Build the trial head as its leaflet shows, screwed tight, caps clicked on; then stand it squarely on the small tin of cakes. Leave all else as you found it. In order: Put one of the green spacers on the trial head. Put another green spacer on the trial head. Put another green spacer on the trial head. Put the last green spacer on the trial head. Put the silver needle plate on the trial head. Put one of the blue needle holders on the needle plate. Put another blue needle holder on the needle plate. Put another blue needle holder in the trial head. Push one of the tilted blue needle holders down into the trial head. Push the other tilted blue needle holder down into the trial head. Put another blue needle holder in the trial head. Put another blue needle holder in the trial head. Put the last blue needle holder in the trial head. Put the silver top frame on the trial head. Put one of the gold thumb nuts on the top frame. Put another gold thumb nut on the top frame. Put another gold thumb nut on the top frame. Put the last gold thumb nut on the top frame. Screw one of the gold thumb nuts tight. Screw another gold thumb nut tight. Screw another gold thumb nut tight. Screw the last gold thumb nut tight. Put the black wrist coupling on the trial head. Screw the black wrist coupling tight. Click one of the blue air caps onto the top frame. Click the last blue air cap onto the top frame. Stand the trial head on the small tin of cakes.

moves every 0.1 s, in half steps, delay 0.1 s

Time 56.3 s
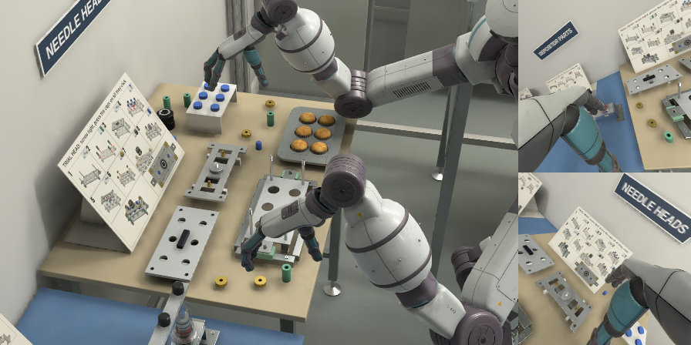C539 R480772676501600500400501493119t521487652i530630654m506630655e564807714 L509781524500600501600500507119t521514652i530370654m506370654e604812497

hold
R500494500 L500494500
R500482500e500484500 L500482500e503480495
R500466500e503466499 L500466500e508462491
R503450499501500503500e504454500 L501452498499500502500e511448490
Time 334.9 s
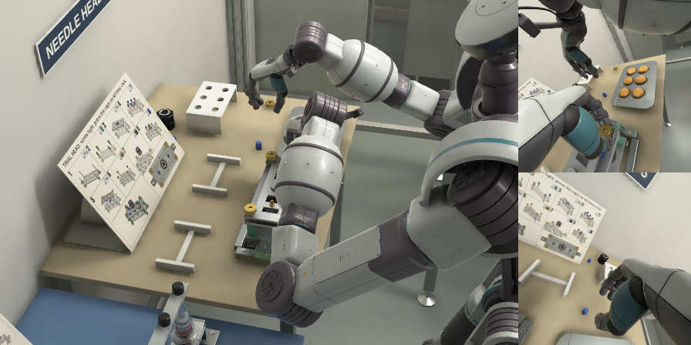C539 R499794681500600500412499547039t521528653i533587655m509588655e623794664 L524801632500600500552500415019t521462653i533422654m508424653e513790505

hold
hold
hold
hold
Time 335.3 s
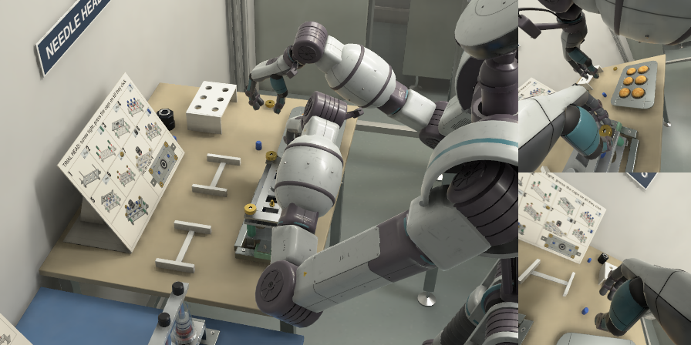C539 R499794681500600501412499547039t521528653i533587655m509588655e620798659 L524801632500600500552500415019t521463653i533422654m508424653e513790505

R500506522500492500500t500499500i500501500m501501500 Lt500491498i500505499m500504499
R501512546500484500500t500497500i500503500m501503500 Lt500497500i500502500m500502500
R502518570500476500500m500503500 L500500500t500501500i499500500m500500499
R502522585500470500500 L500498500i499500500m500500499
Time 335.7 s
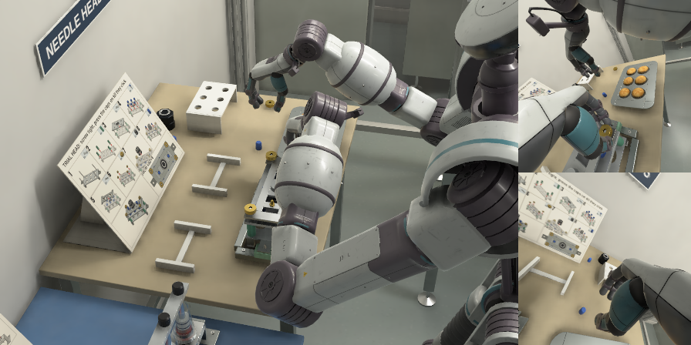C539 R499795686500600501409500542041t521528653i533588655m509589655e622796661 L524801632500600500552500415020t521463653i534422654m508423653e513790505

R503524595500466500500 L500496500t500501500i500499500m500499500
R502526596500464500500e503466533 L500490500t500501500m500499500
R503526599499464502500e492466531 L500472500t500502500i500497500m500497500
R503524599499464502500e482462531 L498454496t500506500i500494500m500493500
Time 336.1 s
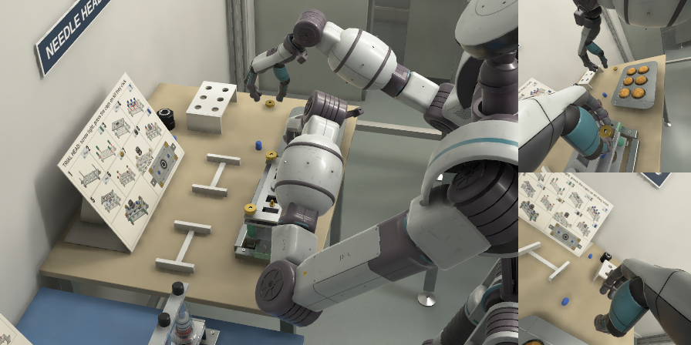C539 R500801705501600501402501519044t521526653i533590655m509591655e624789669 L524800632500600500552500415024t521465653i534420655m508422653e512789505

R504526598500464500500 L492454476i500494500m500493501
R502526596500466500500 L483464453500504500500m500495501
R501526591500466500500 L472484425500506500500t500502500i500498500m500497501
R500520581500468500500 L465498406500506500500
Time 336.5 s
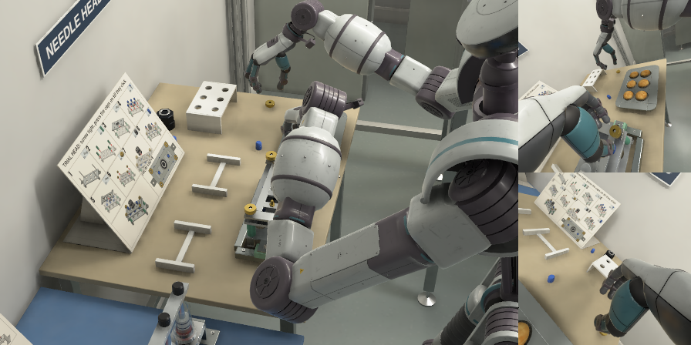C539 R500806727501600500400501492044t521526653i533590655m509591655e618780676 L522791627500600500551500414036t521470653i534414655m509414654e509786503

R500514562502476501500 L464504398498508499500
R500512545502484501500 L464504398498508499500e487490387
R501506524503492499500 L464506401498508499500e491486385
L464506401498508499500e499484383
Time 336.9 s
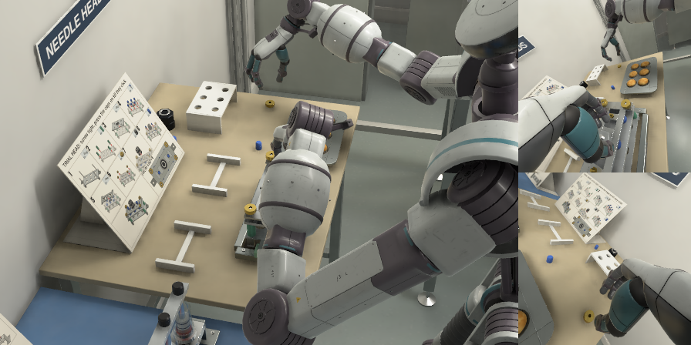C539 R500810741500600499404500473044t521526653i533590655m509591655e608771681 L515791606499600500546501411038t521471653i534413655m509413654e507786480

L462506400498508499500e505482382
R501500498500500500500 L462504400499506497500e508476381
L464506401499506497500
L463504402500508500500
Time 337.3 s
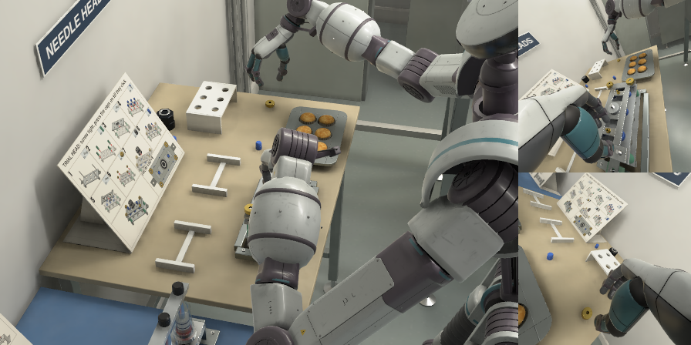C539 R501810742500600500404500472044t521526653i533590655m509591655e607770681 L507792584500600500541500409038t521471653i534413655m509413654e508782454

L464506401500508500500
L464506401498508499500
L464506401498506499500
L463506402498506499500
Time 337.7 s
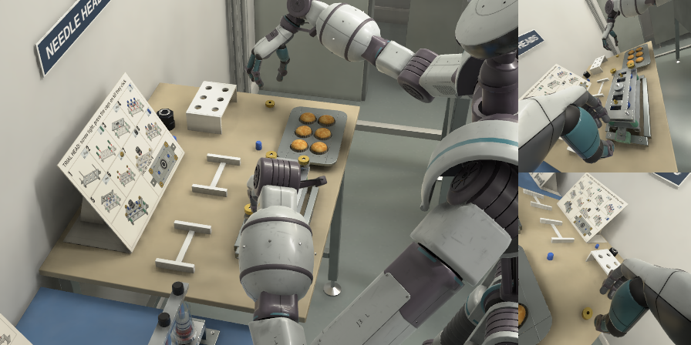C539 R501810742500600500404500472044t521526653i533590655m509591655e607770681 L499793562499600500535501406038t521471653i534413655m509413654e513774429

L465506406498508499500
L468504413501506498500
L475504432501504498500
L482502450498504499500
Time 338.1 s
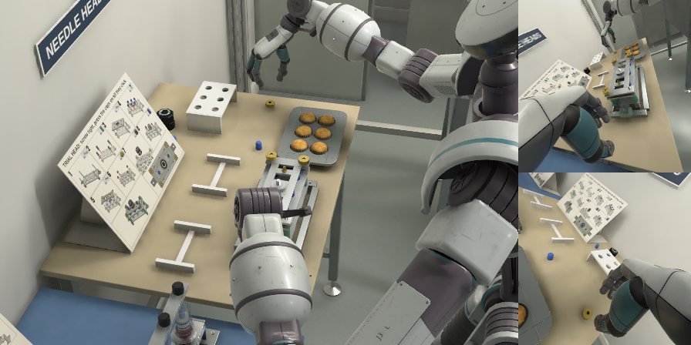C539 R501810742500600500404500472044t521526653i533590655m509591655e607770681 L493794544499600500531500405038t521471653i534413655m509413654e521761407

L490502475
hold
hold
hold
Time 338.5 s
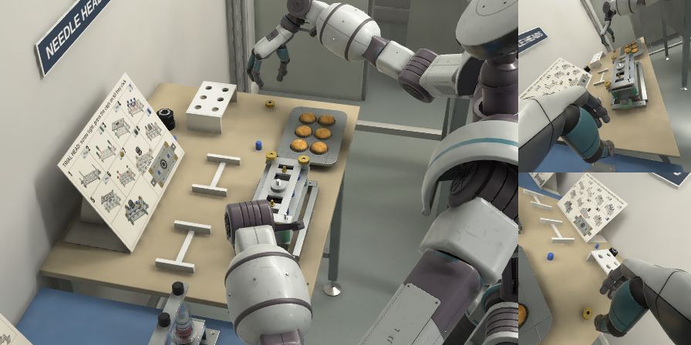C539 R501810742500600500404500472044t521526653i533590655m509591655e607770681 L490794535500600500529500404038t521471653i534413655m509413654e524756401

R498516499
R499534497
R500554496 L500500500
R499562497
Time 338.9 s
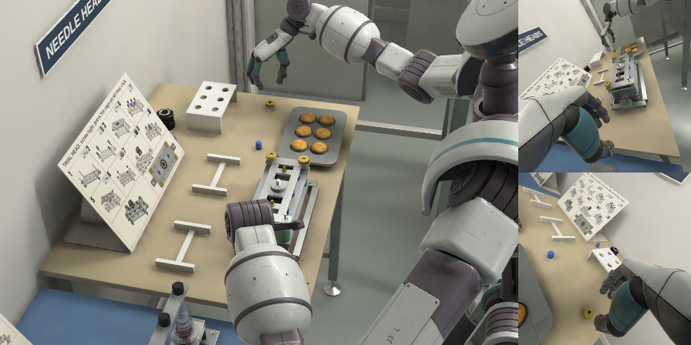C539 R500814742500600500404500472044t521526653i533590655m509591655e607771680 L490794535500600500529500404038t521471653i534413655m509413654e524756401

R500564496
R499556494
R499544497
R499532497
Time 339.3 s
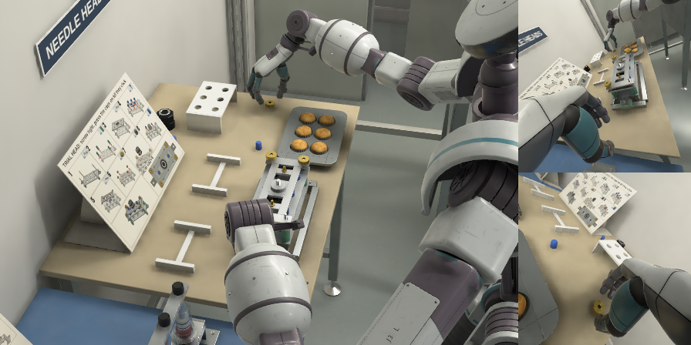C539 R500827741500600499404500472044t521526653i533590655m509591655e606775677 L490794535500600500529500404038t521471653i534413655m509413654e524756401

R501516498
R501506498
hold
hold
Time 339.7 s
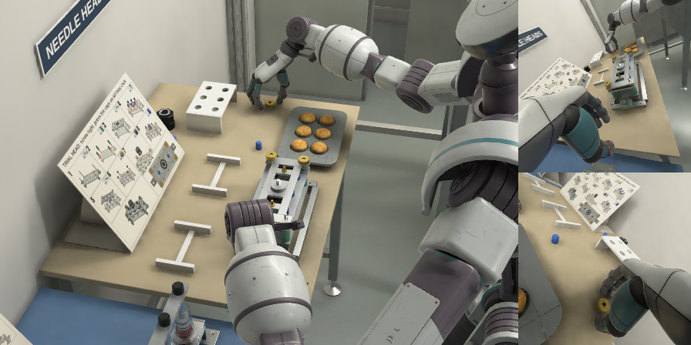C539 R500831741500600500404500472044t521526653i533590655m509591655e605776676 L490794535500600500529500404038t521471653i534413655m509413654e524756401

hold
R500504500
R500502500t501502500i500498500m500498500
Rt501505500i500495500m500495500
Rt500509500i500492500m500491500
Rt500511500i500490500m500490500
Rt500511500i500489500m500489500
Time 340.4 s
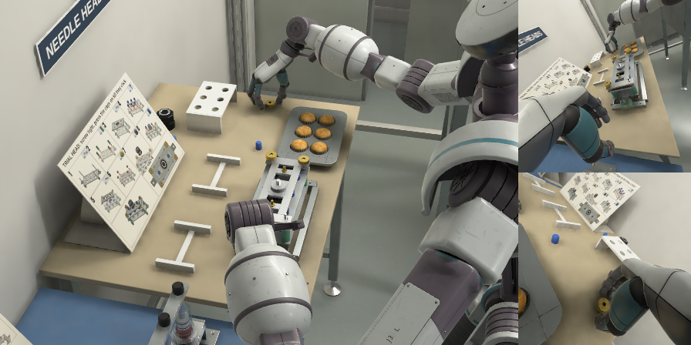C539 R500831741500600500404500472036t521529653i533586655m509586655e605776677 L490794535500600500529500404038t521471653i534413655m509413654e524756401

Rt500510500i500489500m500489500
Rt500498500i500499500m500495500
Rt501503499i500498499m500499499
Rt501509497i499497498m500498497
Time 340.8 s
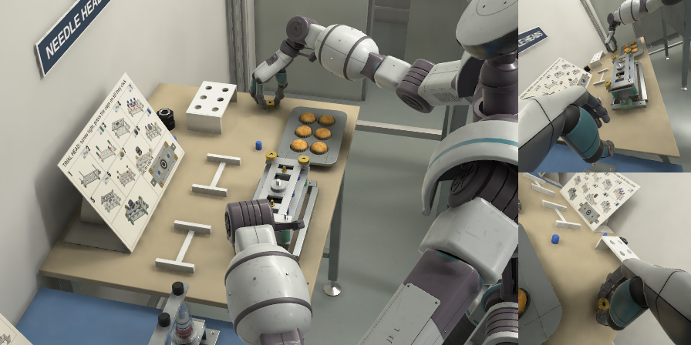C539 R500830741500600500404500472021t521536654i534577656m509576656e605776677 L490794535500600500529500404038t521471653i534413655m509413654e524756401

R500500500t502515496i499494498m500496497
R500482496t502515496i499493498m500495498
R501460484500498500500m500494498
R503450454500496500500
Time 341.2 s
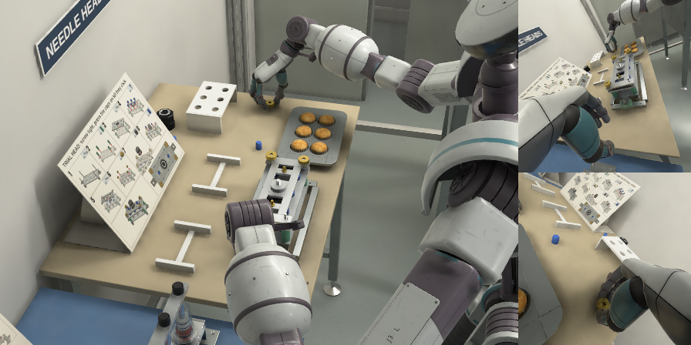C539 R500829740500600500404500472020t521537653i534577655m509576654e606776677 L490794535500600500529500404038t521471653i534413655m509413654e524756401

R506452421500494500500t501513497
R508456403500492500500
R507454400499492502500
R506454399497492501500
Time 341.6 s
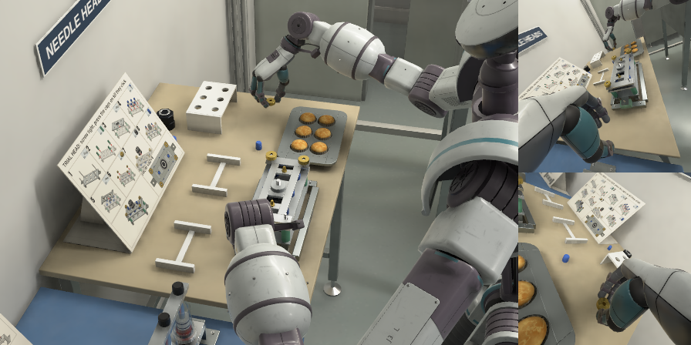C539 R501819726500600501405501468019t521537653i534577655m509576654e616780675 L490794535500600500529500404038t521471653i534413655m509413654e524756401

R505456401498492499500
R505456401498492499500
R506456399497492501500
R507456397497492501500
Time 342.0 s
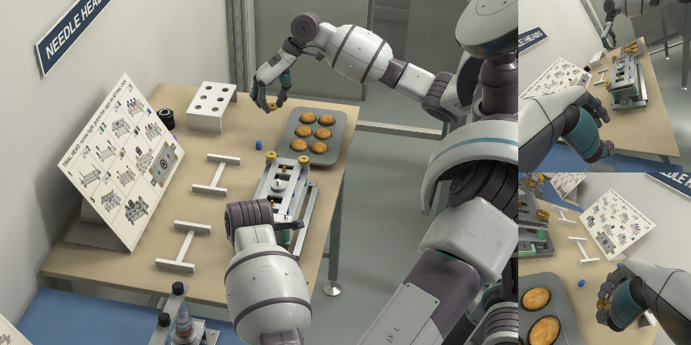C539 R503809704500600502407501462019t521537653i534577655m509576654e624784673 L490794535500600500529500404038t521471653i534413655m509413654e524756401

R507454397497492498500
R504454398497492498500
R503456400497492501500e496512488
R504460398497492501500e493516486
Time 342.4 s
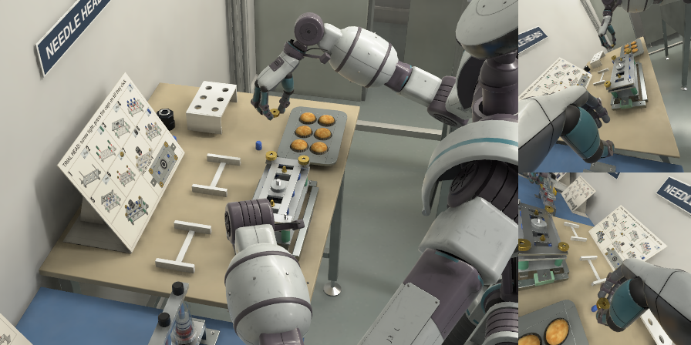C539 R504799681500600501410501457019t521537653i534577655m509576654e627786672 L490794535500600500529500404038t521471653i534413655m509413654e524756401

R505462396498492499500e489514488
R505470396498490499500e487514487
R505478393498490499500
R504490391497492501500
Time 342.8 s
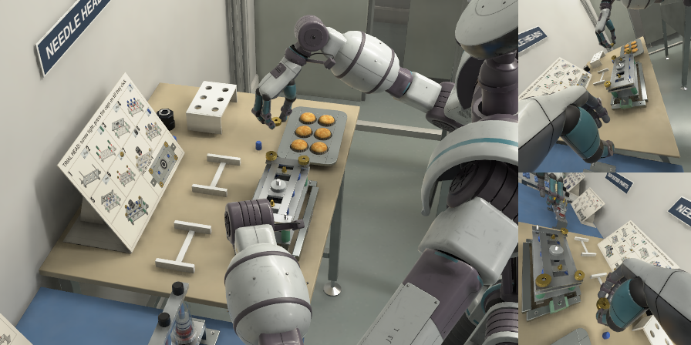C539 R506792659500600501413500451019t521537653i534577655m509576654e625789669 L490794535500600500529500404038t521471653i534413655m509413654e524756401

R505496389497492501500
R507498390498490499500e480524473
R505498389498490499500e473526468
R505500389498492499500e473524468
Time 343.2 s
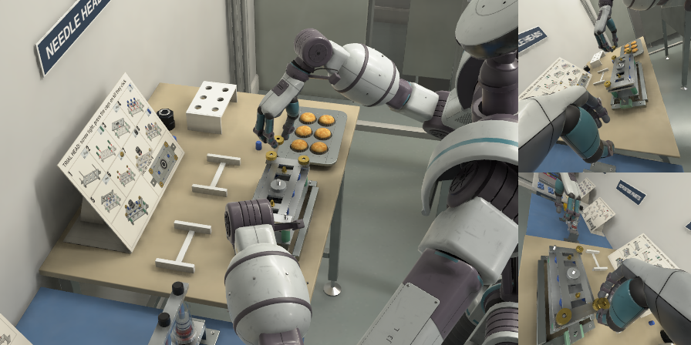C539 R507790635500600501416500446019t521537653i534577655m509576654e622794664 L490794535500600500529500404038t521471653i534413655m509413654e524756401

R505500389498492499500e470524469
R505498389499490502500e467524467
R505498389499490502500e465524463
R504498391498492499500e461524458
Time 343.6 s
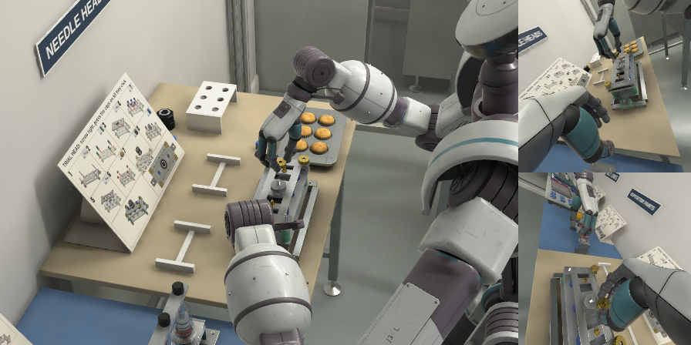C539 R509790611500600501420500440019t521537653i534577655m509576654e615799657 L490794535500600500529500404038t521471653i534413655m509413654e524756401

R506498392498492499500e457522456
R505500396498492499500e462522456
R505504408497492501500e468520458
R503518440
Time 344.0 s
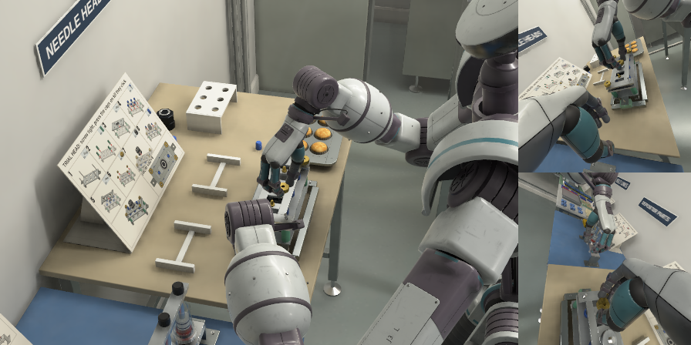C539 R510790587501600501424501436019t521537653i534577655m509576654e606804648 L490795535500600500529500404038t521471653i534413655m509413654e524756401

R504534476500498500500
R502524497
hold
R499500502
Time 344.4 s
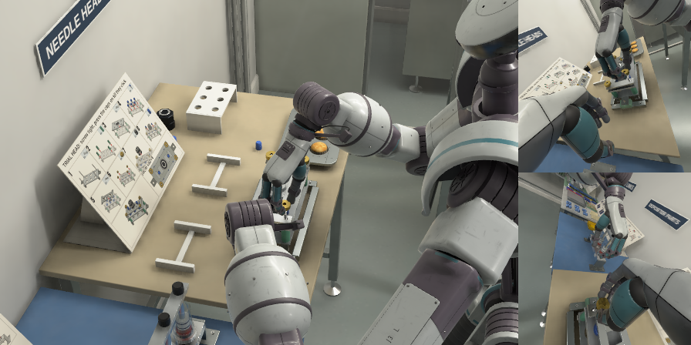C539 R511795579500600501425501434019t521537653i534577655m509576654e606806644 L490794535500600500529500404038t521471653i534413655m509413654e524756401

hold
hold
hold
hold
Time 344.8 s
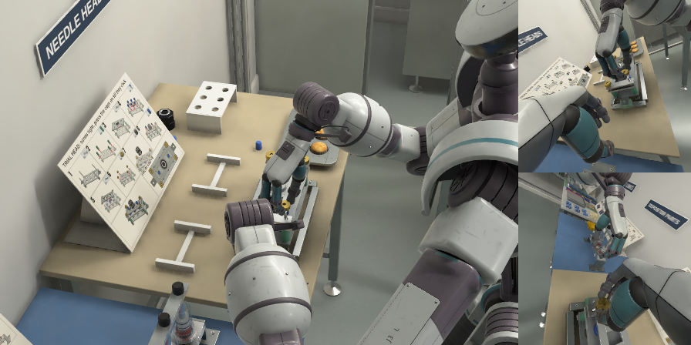C539 R510795579500600500425500434019t521537653i534577655m509576654e606806644 L490794535500600500529500404038t521471653i534413655m509413654e524756401

R500502500
R502504497
R505508496
R505508496
R504508498
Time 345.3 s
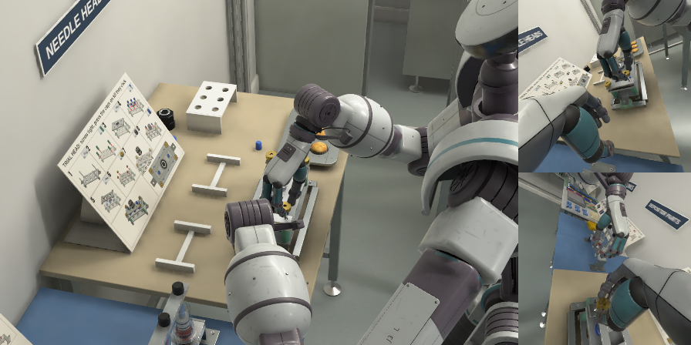C539 R511796579500600500425500434019t521537653i534577655m509576654e607807643 L490794535500600500529500404038t521471653i534413655m509413654e524756401

R503510499
R501510498
R500510500
R500510500
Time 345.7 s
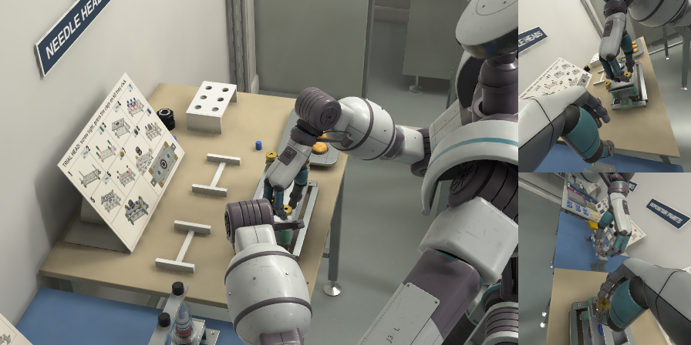C539 R512798578500600500425500434019t521537653i534577655m509576654e609807643 L490794535500600500529500404038t521471653i534413655m509413654e524756401

R500510500
R500510500
R500510500
R501510498
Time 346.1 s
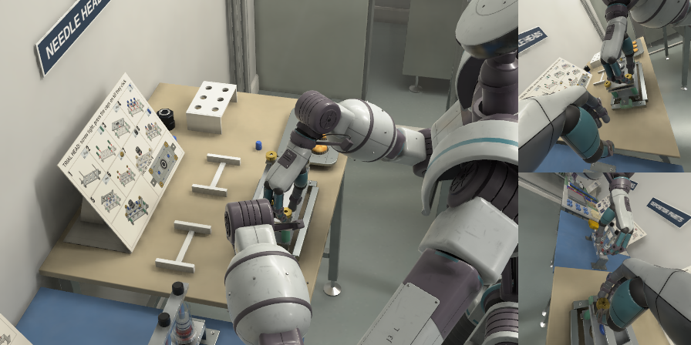C539 R511800578500600500425500434019t521537653i534577655m509576654e611807643 L490794535500600500529500404038t521471653i534413655m509413654e524756401

R501510498
R501508498t502513497i498492498
R500500500
hold
R501500498
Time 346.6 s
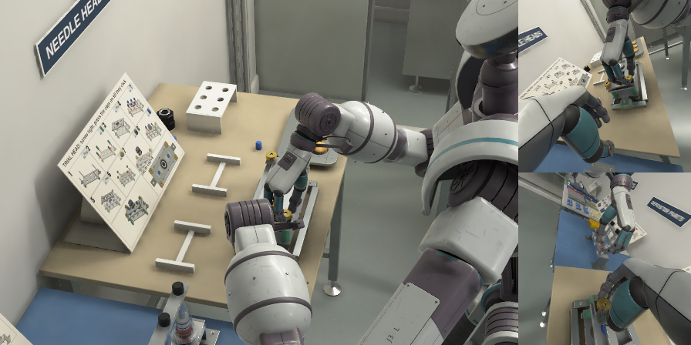C539 R511802578500600500425500434019t521537653i534577655m509576654e612808643 L490794535500600500529500404038t521471653i534413655m509413654e524756401

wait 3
Ri499493498
Rt501506499i500497499m500497499
Rt500499500i500501500m500501500
hold
Rm500501500
Rt500499500i500501500m500501500
Rt500499500i500502500m500502500
Rt500495500i500506500m500506500
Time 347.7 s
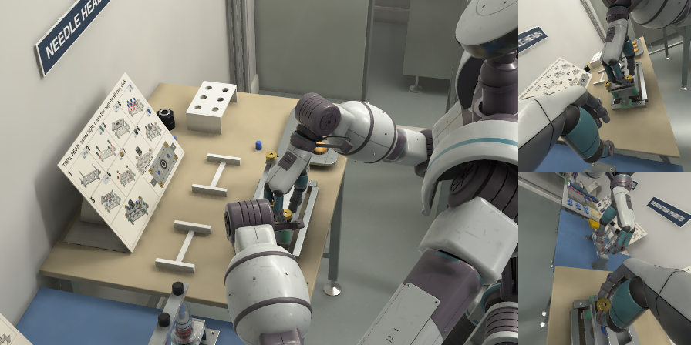C539 R512802578500600500425500434024t521534653i534579655m509578655e612808643 L490794535500600500529500404038t521471653i534413655m509413654e524756401

Rt501492500i500509500m500511500
Rt501494500i500507500m500508500
Rt501498500i500503500m500504500
Rt500501500
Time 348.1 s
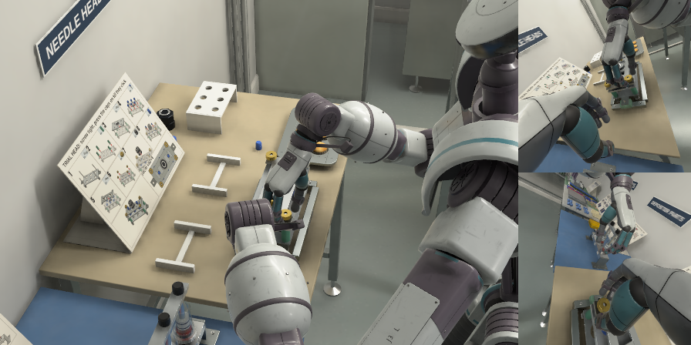C539 R512802578500600500425500434039t521528653i534587655m509587655e612808643 L490794535500600500529500404038t521471653i534413655m509413654e524756401

Rm500499500
hold
R500498500
R500494500
R500492500
R500480500
R500462500
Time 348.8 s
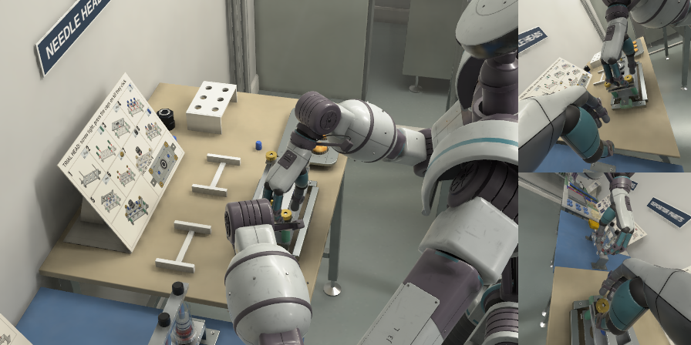C539 R512800578500600500425500434038t521529653i534587655m509587655e611808643 L490794535500600500529500404038t521471653i534413655m509413654e524756401

R496454517500496500500 L505500510500498500500
R493460543500492500500 L515500529500494500500
R490478574498488499500 L525500550500488500500
R488496597498484499500e517472547 L535498568500484500500
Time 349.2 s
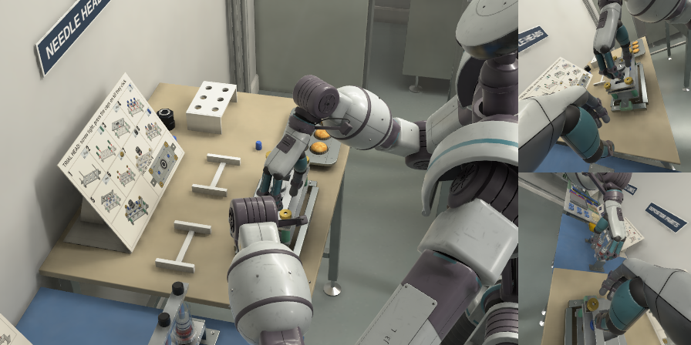C539 R511791584500600500428500431038t521529653i534587655m509587655e606804647 L492794539500600500532500405038t521471653i534413655m509413654e523759404

R485504607500482500500e523472546 L540498578500482500500
R483506608500482500500e520468546 L543498585499482502500
R484506606500482500500e514466545 L543498585499482502500
R484508606501482498500e510468540 L545500586500480500500
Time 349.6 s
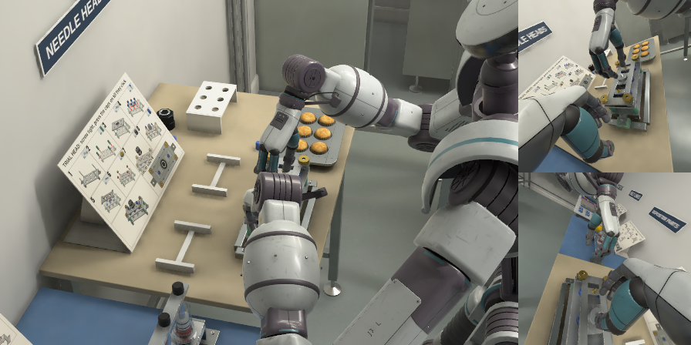C539 R507792607500600499438499422038t521529653i534587655m509587655e610797657 L500794556500600500545500410038t521471653i534413655m509413654e517771420

R483506603501482498500e503468535 L543498580500482500500
R486504598502484501500e500468533 L539496575501484503500
R490506582502486501500e500476526 L532500561499486502500
R491504561500490500500 L526500545500490500500
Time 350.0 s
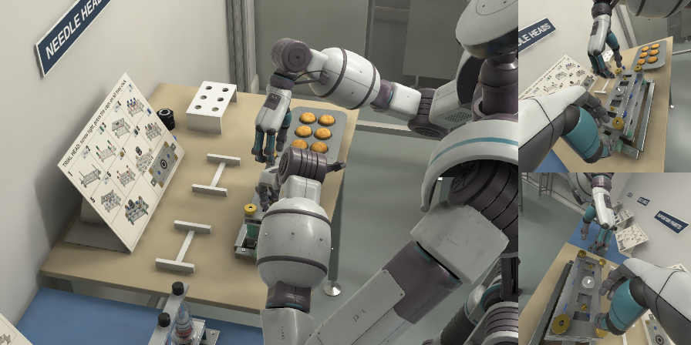C539 R504794629500600500449500414038t521529653i534587655m509587655e612790665 L509794573500600500556500417038t521471653i534413655m509413654e513783443

R493498536500494500500 L514496526501494503500
R497502512 L506500509
R500500500503500499500 L502500501500500500500
hold
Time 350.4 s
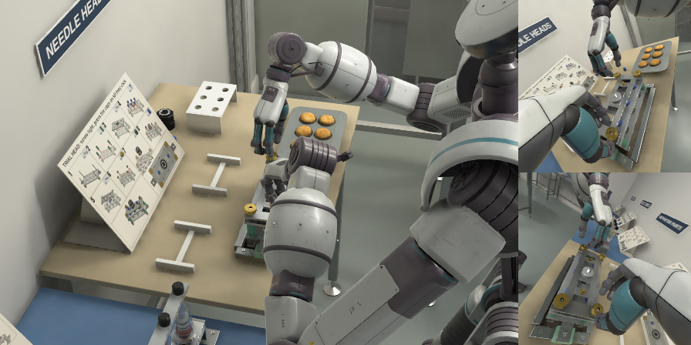C539 R503794636500600499452499412038t521529653i534587655m509587655e611788668 L512793578500600500560500420038t521471653i534413655m509413654e512787453

R500500500
hold
hold
hold
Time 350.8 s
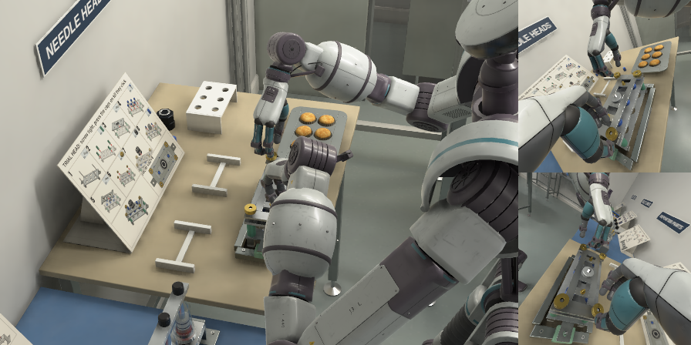C539 R503794636500600500452500412038t521529653i534587655m509587655e611788668 L512793578500600500560500420038t521471653i534413655m509413654e512787453

R500502500 L500504500
R499518502 L501518503
R500534504t500502500i500497500m500498500 L498532506t500498500i500502500m501502500
R502536504t500505500i500494500m500494500 L497534508t500495500i500505500m501505500
